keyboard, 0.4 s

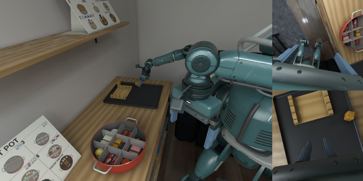R -1 609 1109, -37 91 17, 32 -5 95, 36. L 132 323 306, 0 100 0, -54 0 84, 110. Base. Camera 725, -3 52 85, 100 6 0

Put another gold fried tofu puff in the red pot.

R> d25 f3 w94 e14 j4
